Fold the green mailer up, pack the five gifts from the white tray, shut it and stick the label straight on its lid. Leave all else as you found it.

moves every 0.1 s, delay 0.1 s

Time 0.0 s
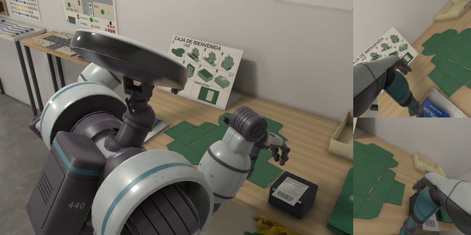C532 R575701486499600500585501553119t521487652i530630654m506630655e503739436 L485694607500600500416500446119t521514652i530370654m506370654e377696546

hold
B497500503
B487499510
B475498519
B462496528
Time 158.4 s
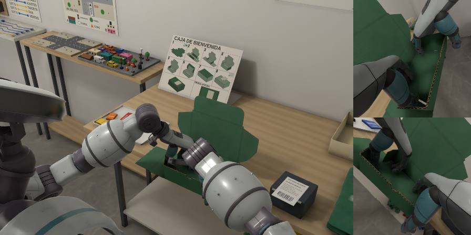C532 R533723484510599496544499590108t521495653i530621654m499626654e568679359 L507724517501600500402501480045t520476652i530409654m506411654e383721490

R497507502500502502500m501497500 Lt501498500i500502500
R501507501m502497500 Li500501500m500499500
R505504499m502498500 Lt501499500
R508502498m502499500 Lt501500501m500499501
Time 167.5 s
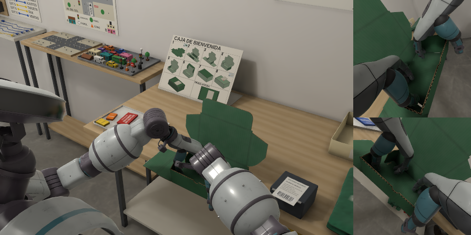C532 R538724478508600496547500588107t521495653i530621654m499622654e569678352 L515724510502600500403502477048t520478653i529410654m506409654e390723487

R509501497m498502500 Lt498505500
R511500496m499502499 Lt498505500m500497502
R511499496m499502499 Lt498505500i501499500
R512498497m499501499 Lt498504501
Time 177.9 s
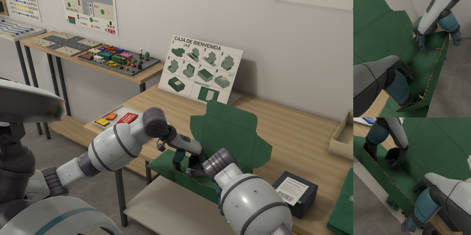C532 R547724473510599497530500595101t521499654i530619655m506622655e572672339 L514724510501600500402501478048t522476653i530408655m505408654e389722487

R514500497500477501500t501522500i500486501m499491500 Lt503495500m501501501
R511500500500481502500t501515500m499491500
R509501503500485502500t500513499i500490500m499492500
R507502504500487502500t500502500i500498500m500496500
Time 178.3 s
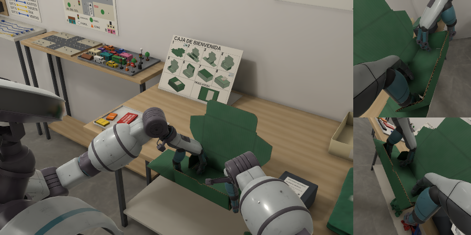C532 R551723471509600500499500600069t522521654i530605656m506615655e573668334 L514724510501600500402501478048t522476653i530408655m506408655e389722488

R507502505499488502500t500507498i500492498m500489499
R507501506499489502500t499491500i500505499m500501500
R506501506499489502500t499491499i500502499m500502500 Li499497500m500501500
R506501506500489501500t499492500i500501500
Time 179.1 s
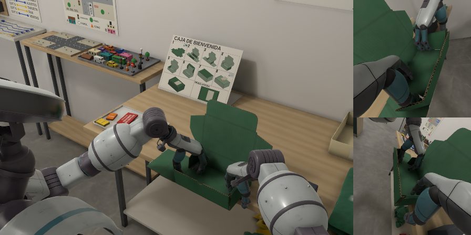C532 R555723474505600502462500592067t521519653i530600655m506614654e573668339 L514724510501600500402501478048t522476653i530408654m506408654e389722488

R505502507498481502500t500507500i500501500
R505502507498481502500t500509500i500501500 Lm501501501
R505502508498480502500t500509500
R505502507498481501500t500508500
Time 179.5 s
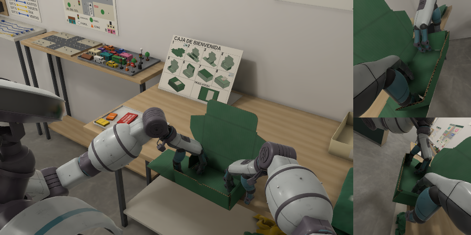C532 R556722476502600501438500578059t521527653i530600655m506614654e573669347 L514724510501600500402501478047t521476654i529408655m506409655e389722487

R503503507498485501500t500508500
R502502506499490501500t500508500 Li500498500
R501502505t500508500
R500503504499499500500t500501500
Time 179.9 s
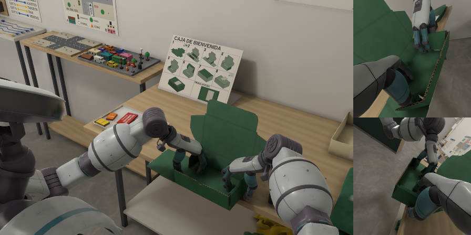C532 R557722478500600501423499564050t522537653i530600655m506614654e572670354 L514724510501600500402501478047t521476654i530408655m506409655e389722487

R500503504t500501500 Lt503494499m500499500
R500503504t500502500
Rt500502500
Rt500502500
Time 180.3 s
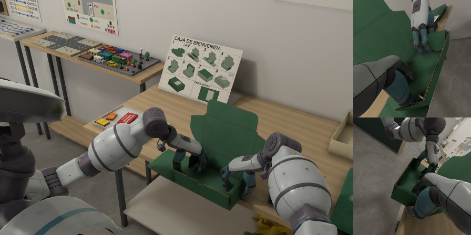C532 R556722479500600500423500564046t522540653i530600655m506614654e572670355 L514724510501600500402501478048t521476653i530408654m506408654e389722487

R502502502t500502500 Li500499501
hold
Rt500502500 Lm499499501
Rt500498500
Rt500507497i500493499m500496500
Rt501517494i500487499m500493500 Li500499501
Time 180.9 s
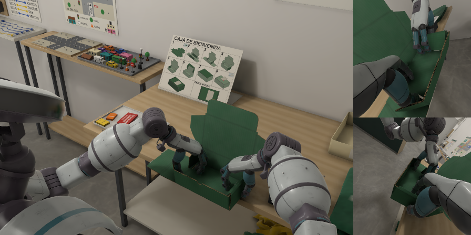C532 R556722479500600500423500564044t522541653i530600655m506613654e572670355 L514724510502600500402502478048t521476653i530408655m506408654e389722487

Rt502523491i500483497m500491499
Ri500487498
Rt502521493i499487498m500494500
Rt502520493
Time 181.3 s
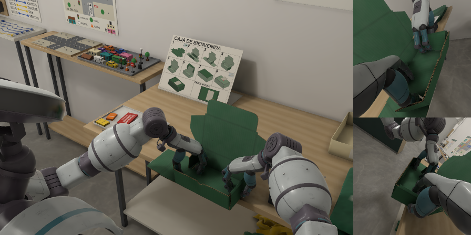C532 R557723478500600500424500565030t522547651i530593654m506603654e572670354 L514724510502600500403502478048t521476653i530408655m505409655e389722487

Rm500497500 Li501499500
Rt503521492i500487497
Rm500499499 Lm501498501
hold
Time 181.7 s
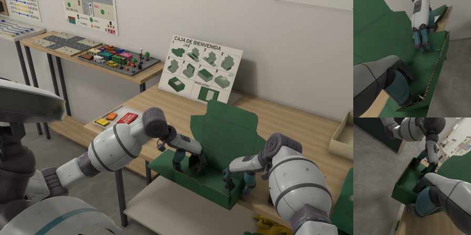C532 R557723478501600500424500565028t521548652i530592654m506600653e572670354 L514724510501600500403501478048t522476653i530408655m506408654e389722487

Lt502493500
Ri500487498
hold
Li500499500
hold
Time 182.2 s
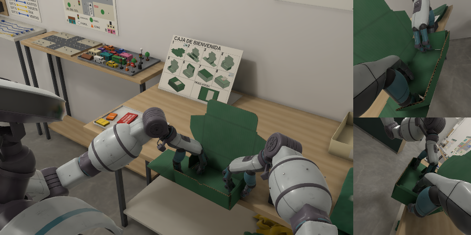C532 R557722478501600500424500565028t521548652i530592654m506600653e572670354 L514724510501600500403501477048t522476653i530408654m506408654e389722487

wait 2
Lm500498501
hold
Lt501493500i499500501
hold
Lt501493499
Lm500498501
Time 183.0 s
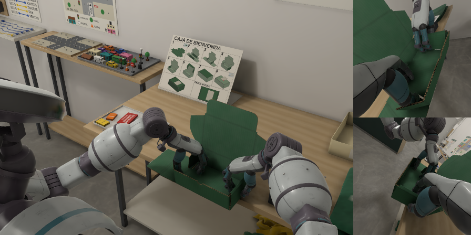C532 R557722478501600500424500565028t521548652i530592654m506600653e572670354 L514724510501600500403501477048t521476654i529408655m506408655e389722487

hold
hold
hold
Li501500500
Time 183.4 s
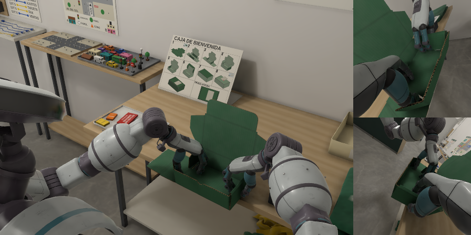C532 R557722478500600500424500565028t521548652i530592654m506600653e572670354 L514724510501600500403501477048t521476653i530408655m506408655e389722487

hold
hold
hold
Lm499498500
hold
hold
Lm500499501
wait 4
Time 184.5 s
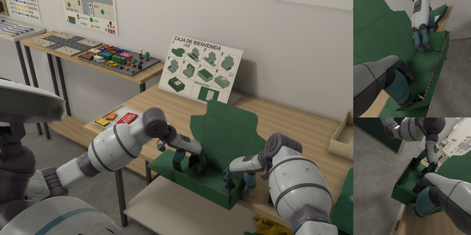C532 R557722478500600500424500565028t522548652i530592654m506600653e572670354 L514724510501600500403501477048t521476653i530408655m506408654e389722487

Rt503520492 Lm500500501
hold
hold
Rt504520493
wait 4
R499502503
R500501502
R501501502 Lm501500501
R501501502t503521492i499484496m500498500 Lt501492499
R501501501
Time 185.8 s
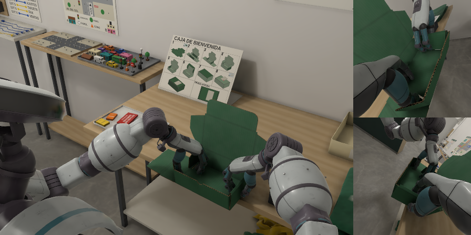C532 R557722478500600500424500564027t522549652i530593655m506600653e572670354 L514724510501600500403501477048t522476653i530408655m506408655e389722487

R501501501 Lm500501501
Rt503519493
Ri500482496m500499500
hold
R501501502
Lm500501500
hold
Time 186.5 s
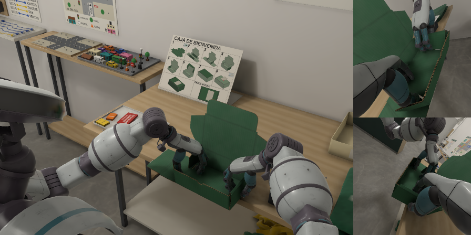C532 R557722478500600500424500565025t522550652i530593654m506598653e572670354 L514724510501600500403501477048t522476653i530408655m506408654e389722487

Li499501500
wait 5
Lt501491499
hold
hold
Li500500501
hold
hold
hold
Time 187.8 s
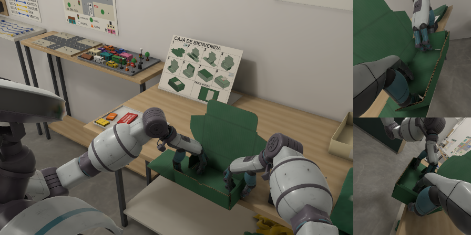C532 R557722478500600500424500565025t522550652i530593654m506598653e572670354 L514724510502600500403502478048t521476653i529408655m506408655e389722487

Li501500500
hold
hold
hold
hold
Lt502491499
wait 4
L502505499
L505490498
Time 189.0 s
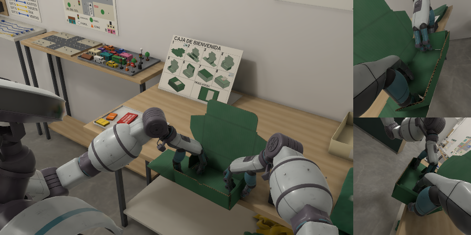C532 R557722478500600500424500565025t522550652i530593654m506598653e572670354 L514724510501600500403501477048t521476653i530408655m506408654e389722488

L510473495
L510457494t499503501
R500500499 L505450495t499507501i499500500
R500500500 L500450499t499507501
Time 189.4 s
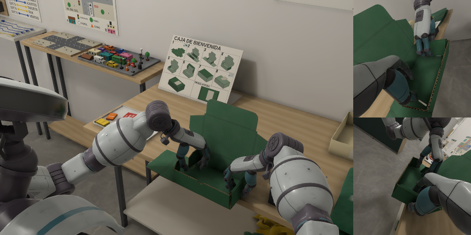C532 R557722478500600500424500564024t522551652i530593654m506598653e572670354 L517712508500600500403500478041t522469653i530408655m506409655e397716491

R497501506500499500500 L497468503t499505500
R494501512500498500500e498499513 L497488506500499500500
R492501515e498498516 L497501508
R492500515500498499500 L497502509
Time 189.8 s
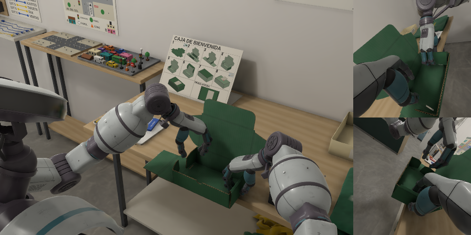C532 R556722481500600500423500563024t521551652i530593654m506598653e571670358 L516701510500600500403501477047t521476653i529408655m506409655e399712494

R492501514500498499500 L497502508500499500500
R493501513500498500500 L497501507
R492501513500498500500 L497501507500499500500
R492500514500498499500 L497502508
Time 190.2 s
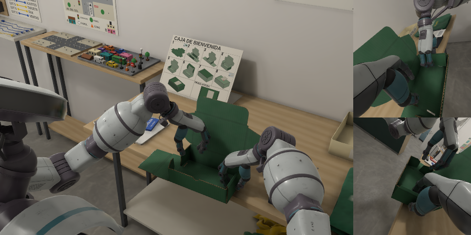C532 R553723487500600500421500561024t520551651i530593654m506598653e570670365 L515701513500600500403501476047t521476653i529408655m506409655e398712495

R492500515500498499500 L497501508500499500500
R492500514500498500500t506517494i499481496m500499500 L497501508
R493501514500498500500 L497501508500499500500
R493501513500498500500 L498501507
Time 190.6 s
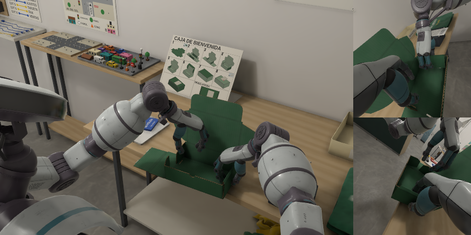C532 R550723494500600500419500558023t521551652i530592654m506597653e568671372 L514702517500600500403500474047t521476653i529408655m506409655e397712495

R495501509 L499500505
hold
hold
hold
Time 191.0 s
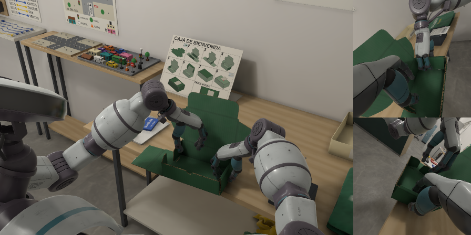C532 R548723497500600500418500557023t521551652i530592654m506597653e567671374 L513702518500600500403500474047t521476653i529408655m506409655e396711496

hold
L498519498500497500500
L496537496500495500500
L496547494500494500500
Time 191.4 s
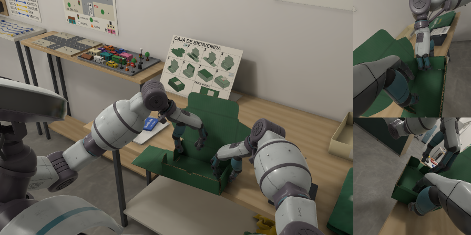C532 R548723496500600500418500558023t521551652i530592654m506597653e567671374 L513707517500600500404500471047t521476653i529408655m506409655e394715493

L497541495500495500500
L498534497
L499525499500499500500e490507494
L500520500
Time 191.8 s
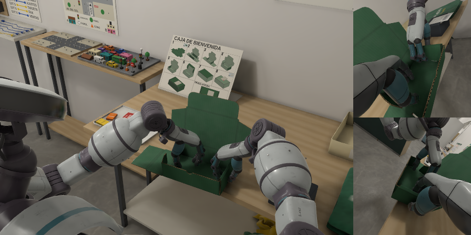C532 R548723496500600500418500558023t521551652i530592654m506597653e567671374 L512722516500600500406500466047t521476653i529408655m506409655e389721488

L499517500
R500501500500499499500 L499515500
R500501502501498499500 Lm500499500
R501501503501497499500 L500515501i501500500
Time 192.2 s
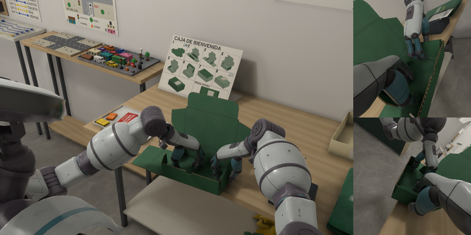C532 R548723496501600501418500557023t521551652i530592654m506597653e567671374 L512724516501600500406501466047t521476653i529408655m506409655e388722488

R501501502501497499500t505516494i499483496
R501502502501498499500t505512496i499486497m500501500
R501502503501498500500t503508498i499490499
R501502503501498500500t501503499i500497499 Lt500499501
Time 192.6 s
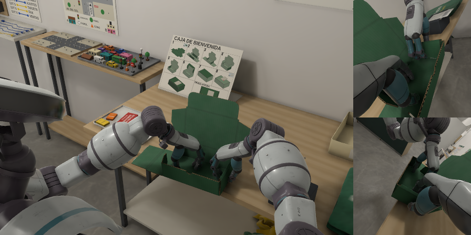C532 R548723496502600503416500554024t522550652i530592654m506597653e567671374 L512724516500600500406500466048t521476653i530408655m506408654e388722488

R501502503501497499500t499500500i500501500
R501503503501497499500
R501503503501498499500t499500499m500501500
R502505502t499500499i500499500m500502500e501498500
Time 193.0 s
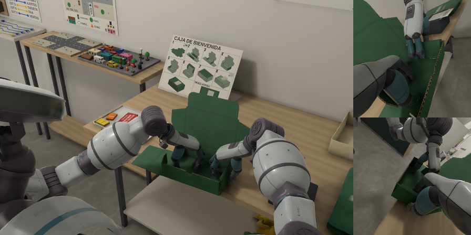C532 R548722497503600504414500551028t522548653i530595654m506598653e567672375 L512724516500600499406500466048t521475653i530408655m506408655e388721488

R503507501t499498499i500502500m500504500e501498500 Li500501500
R505507500t499489500i500507500m500507500 Lm499500500
R508506499t499482501i500507500m500505501 Lt501500501
R509504498t500482501i500506500
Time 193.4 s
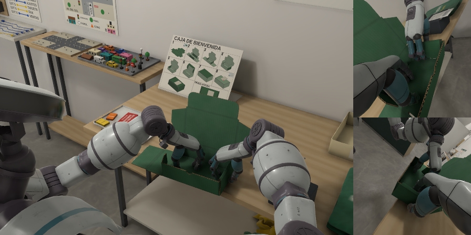C532 R549724497503600505414500550039t521542652i530600654m506603653e567671374 L512724516500600499406500466048t521476653i530408655m506408654e388721488

R509503498t500486501m500500501
R510503498i499500500m500498500
R510503497i499498500m499497500 Lt501501500
R511502497t500498500i499496501 Lm501500500
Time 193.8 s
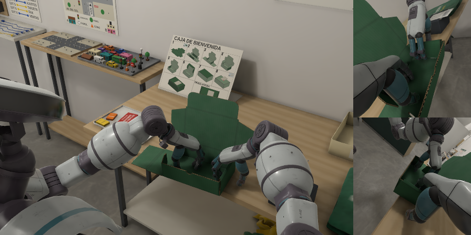C532 R552724495503600505413500550061t521526653i530607654m506607654e567672373 L512724516500600499406500466047t521475654i530408655m505408654e388721488

R511502497i499494501m499494500
R512502497i499491501m500492500 Lt500501500
R513502497i500488500m500490499 Li500502500
R511502497i500486500m500488499
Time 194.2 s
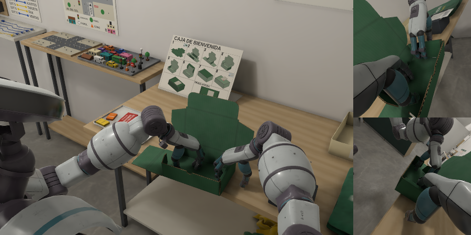C532 R554724494503600505413500550065t521525653i529610655m505610655e568672372 L512724516500600499406500466046t523474653i530407655m506408654e388722488

Ri500484500m500487499 Lt498504501
Ri500483499m500486498 Lt497506501i499503500
Ri500483499m500486498 Lt496507501i499503500
Ri500483499 Lt495509501i499503500
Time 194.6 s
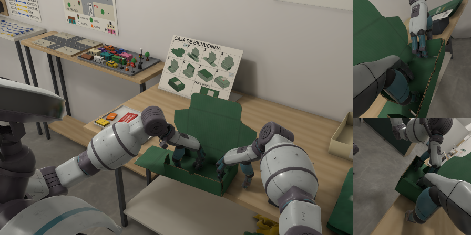C532 R555724493503600505413500550062t521524653i530607655m506607655e568672372 L512724515501600499406501466043t525471653i530407655m506408654e388722488

R507501500i499483499m500487498 Lt494510501
Ri499482499 Lt493511501i499503500m499500500
Ri499482498 Lt492512501
Ri499482498m500488497 Lt492513501
Ri500482498 Lt491514501
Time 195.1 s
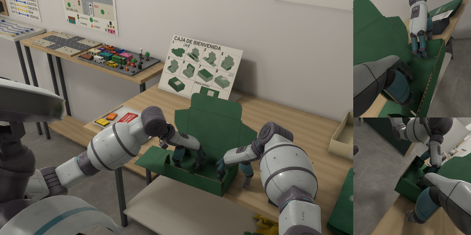C532 R554724493503600505413500550059t521524653i530603654m506604655e568672372 L513724515502600499406501466043t524471653i530408655m505408654e388722488

Ri500482498 Lt491515501m501500500
Rm501489498 Lt491515501
Ri499482498 Lt491515500i500503499
Lt491515500
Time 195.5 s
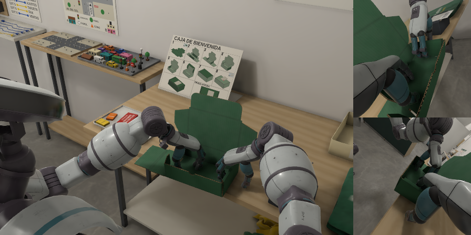C532 R554724494503600505413500550058t521524653i530603654m506603654e568672372 L513724515502600499406501466046t522474653i530408655m506408654e388722488

Ri499481498
Rm500490498
Li500501500m499500501
Ri499481498 Lt494511501
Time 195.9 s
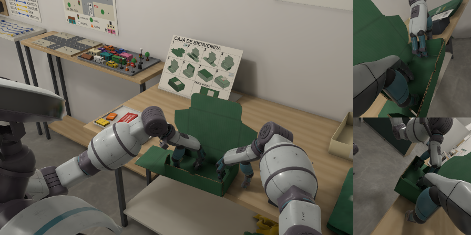C532 R554724494503600505413500550057t521524653i530602654m506602654e568672372 L513724515501600499406501466049t519478653i530410654m506408654e389722488

R510501498 L497516502t495510501i500500501
R512500497m499492498 Lt496509501
R513500496 L497517502t496507500i500499500
R513500497m500493499 Lt497506500
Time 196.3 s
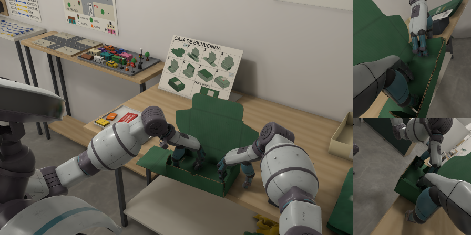C532 R556724493503600505413500550057t521524653i529601655m505602654e568671371 L512724515501600500406501466051t519480654i530409655m506408654e388722488

R514500497m500493499 Lm500501501
R514499496m500494499 Lt497505500
R512499497
R510500498m500494499 Lt497505501
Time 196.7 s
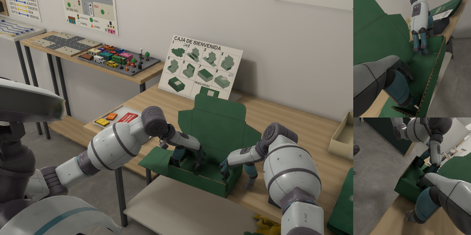C532 R558724492503600505413500550057t521524653i529601655m505602654e568671370 L513724515501600500406501466050t521478653i530409654m506408654e388722488

Ri500482498m500495499 Lt497504501i500499501
hold
Lt497504500
Rm501496499 Lm499501500
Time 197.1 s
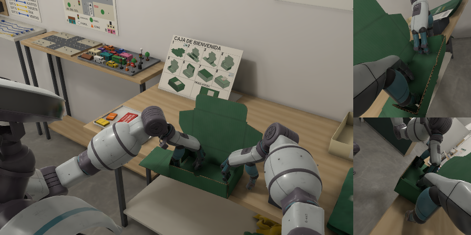C532 R558724491503600505413500550056t521524653i530601655m505601654e568671370 L512724515501600500406501466049t521477654i530409655m506408655e388722488

Rm501497499 Li500499500
Lt497504500
Rm500498500
Ri499483498 Lt497503500
Rm500498500
Rm500498500
Li499500499
R504500500i500483498m500499500 Lt497502500
R500501502500501500500 Lm500501500
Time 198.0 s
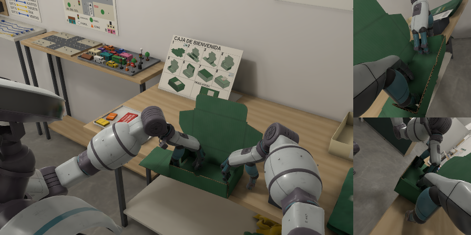C532 R558724491503600505414500550057t521524653i530601655m506602654e568671370 L512724515501600499406501466049t521477653i529408654m505408654e388722488

R497501503e501497500
R495502504500502500500m500501500 Li500500501
R495502504i500489498 Lt497501501m501500501
R496503504i500492499m499500500
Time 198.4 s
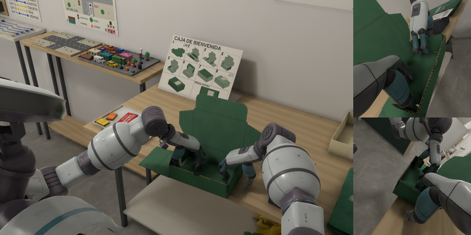C532 R556724493504600505415501552052t521524653i530592654m506602654e568671370 L512724515500600500406500466049t521477653i529409654m505408654e388722488

R500503502i500496499m500499500 Lt497500501
R505503499i500499500m500498500 Li501499500
R509503497i500502500m500497500
R510503497i500503500m500497500
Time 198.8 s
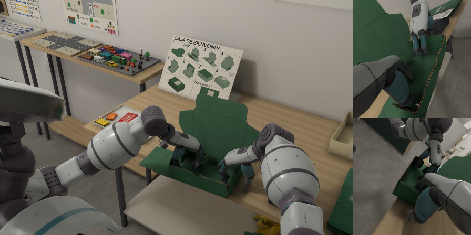C532 R556724492504600505415500552052t521524653i530593654m506600654e568671370 L512724515500600499406500466048t521476654i530408654m506408655e388722488

R510502497i500503500m500497500
R510502497i500501500m500497500
R510502497499500500500i500500501 Lt497500500
R510501497m500495500
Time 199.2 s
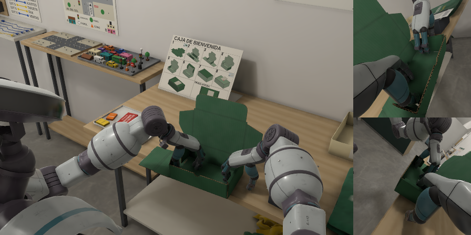C532 R559724490503600505415500552056t521524653i530601654m506601655e569671368 L512724515500600500406500466048t522476654i530408654m506408655e388722488

R510501497m500494499 Li500500501m499501501
R510501497m500492499
R509501498m500490498 Lm499501500
Ri500495499m500488498
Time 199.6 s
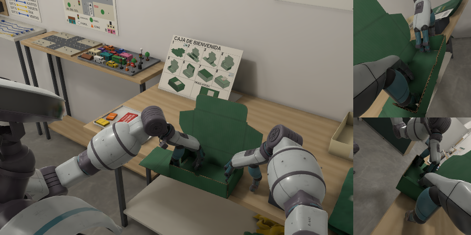C532 R561724489503600505414500552059t521524653i530604655m506604656e569671368 L512724515501600499406500466048t522476654i530408655m506408655e388722488

Rm500486497 Li499501500
R506501500m501485497
Ri499493499m501484496
Rm501483496 Lm500499500
Ri499493500m500482496 Lt496500499i499501499
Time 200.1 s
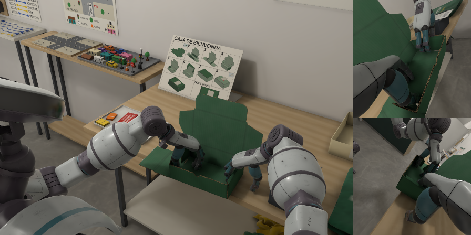C532 R561724489504600505414501551058t521524653i530603654m506602655e569671368 L512724515501600499406501466048t521476653i530408655m505409655e388722488

Ri500493500m500481496
Ri500493500m500480496
Rm500480495 Lm501500500
Rm500480495 Li500502500
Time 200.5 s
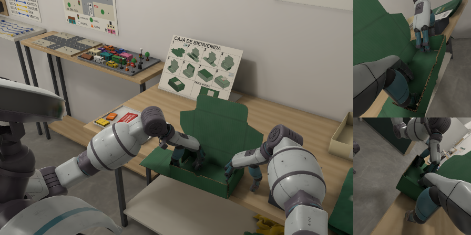C532 R561724489503600504414501551055t521524653i530601655m506599655e569671368 L512724515501600499406501466047t522474652i529407654m506407654e388722488

Lt496502501
Rm500481495
R506502500 Lt495504501i500503500
R506505500m500481494 Lt495505501m499501501
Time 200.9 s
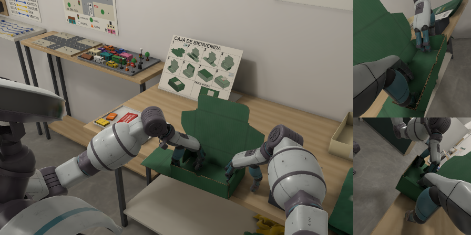C532 R561724489503600504414501551054t521524653i530599655m506598655e569671368 L512724515501600499406501466046t522473653i530407654m507407654e388722488

R507507500i500497500
R507510500i500498500 Lt494506501i500504500
R507512500i500499500 Lt494507501m499502500
R507515500m501482494e501500497 L499517503t494508501
